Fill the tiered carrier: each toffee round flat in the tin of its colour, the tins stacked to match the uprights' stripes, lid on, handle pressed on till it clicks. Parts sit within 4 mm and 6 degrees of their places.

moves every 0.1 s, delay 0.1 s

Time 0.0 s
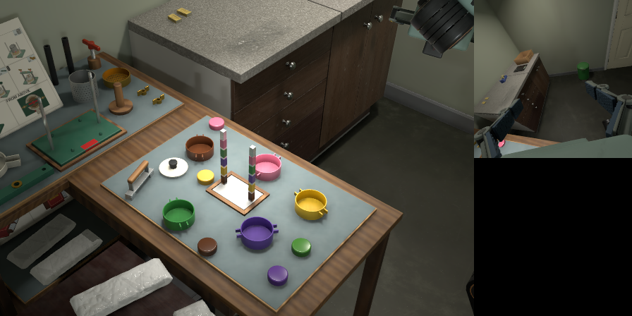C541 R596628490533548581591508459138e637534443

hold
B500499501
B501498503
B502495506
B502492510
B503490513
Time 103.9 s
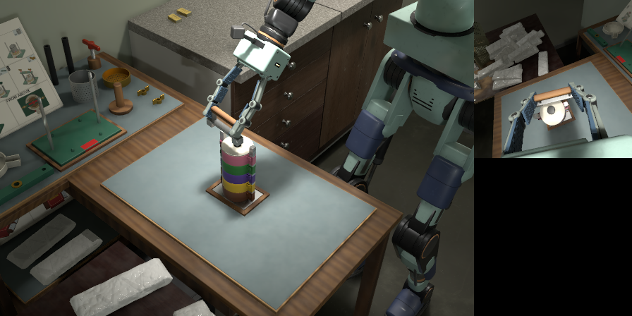C541 R496681491451574455433500574076e578558500

R510503500500494500500
R505501500
R502500499500499500500
hold
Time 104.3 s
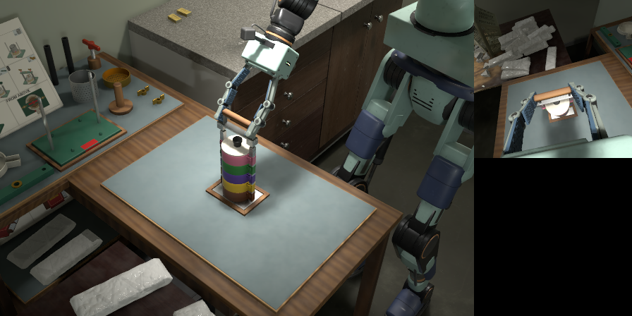C541 R501682491455574450425500567076e577558500

hold
hold
R500504500
R500508500
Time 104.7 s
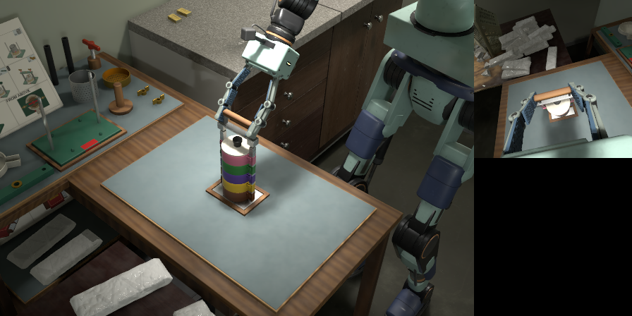C541 R502682491456574450425500566076e577558500

R500509500
R500508500
R500507500
R500505500
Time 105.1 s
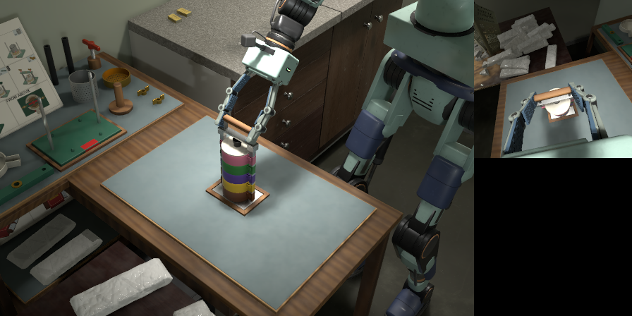C541 R502686491456574450425500566076e575561499

R501503500
hold
R500503500
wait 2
R500508500501500499500
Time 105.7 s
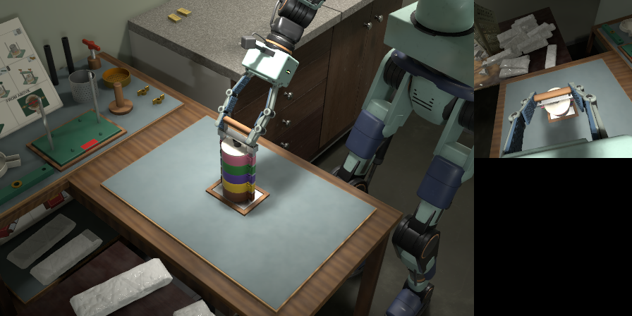C541 R502687491455574450425500566076e574562498

R500514500
R501517500502500499500
R501520501503500498500
R501521501
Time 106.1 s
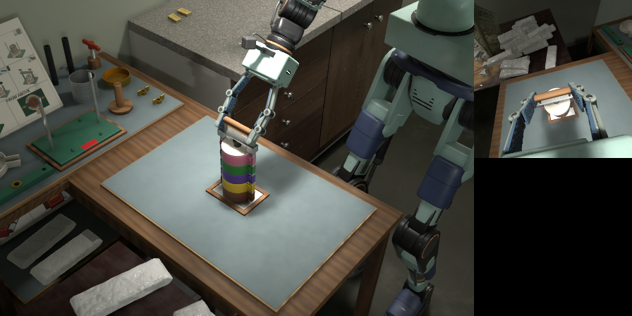C541 R501687491455573449425500566076e574563498

hold
R501513500
R501507500503500498500
R501502500
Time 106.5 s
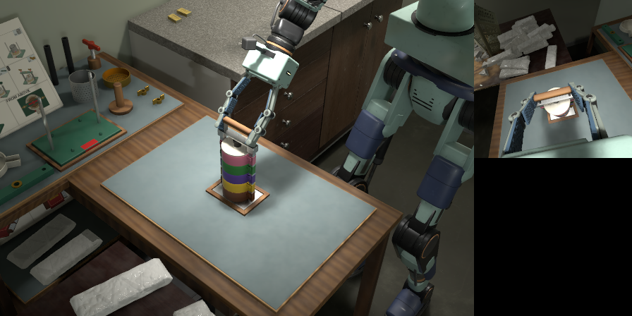C541 R502688491455573449425500566076e573564498

R500498500502500499500
R500497500
R500496500
hold
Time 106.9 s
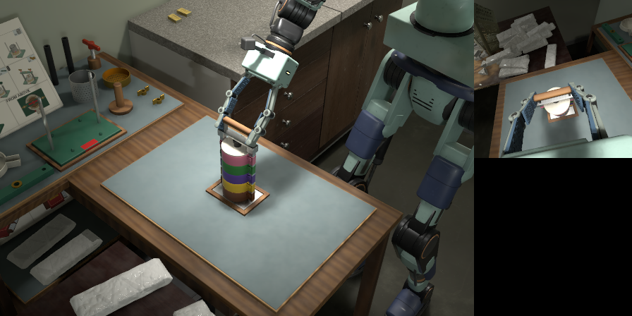C541 R502688491456574450425500566075e574563498

hold
hold
R501498501
R501500501499500500514
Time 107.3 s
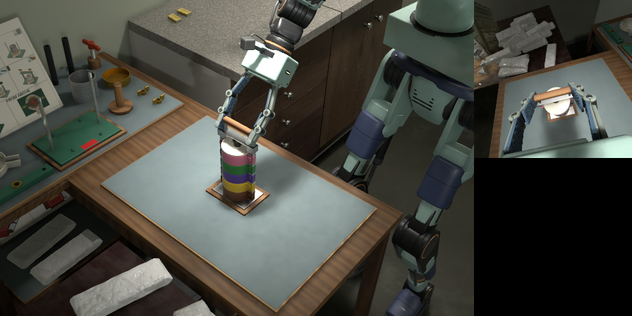C541 R501688491456575451425500566075e575562498

hold
hold
hold
hold
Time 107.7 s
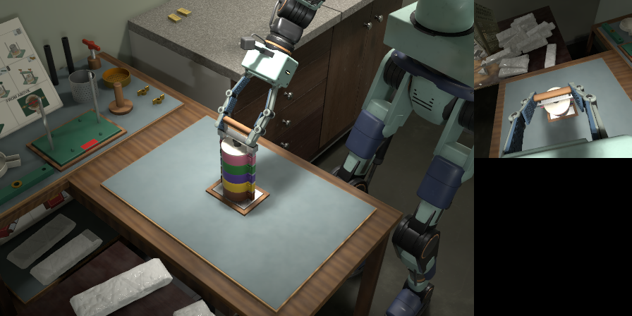C541 R501688491456575450425500566075e574563498

hold
hold
R500501500
R500500501
R502495502
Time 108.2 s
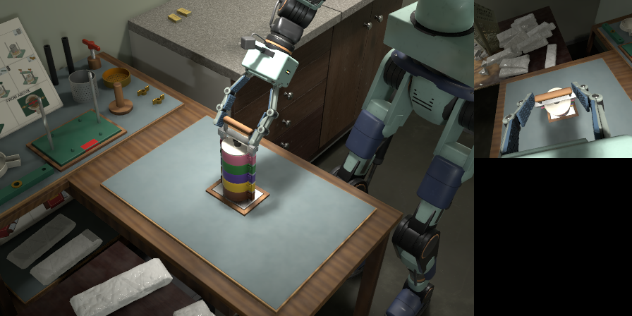C541 R502687491456574450425500566090e574562498

R504489505
R508479509
R512473514
R519472521
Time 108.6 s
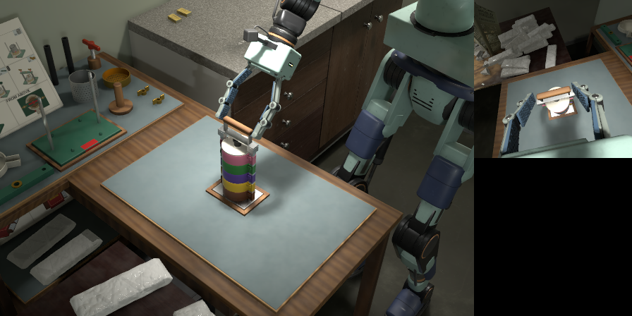C541 R503682493456574450425500566090e577557501

R525474528
R528479532
R528484532
R524488527e512485521
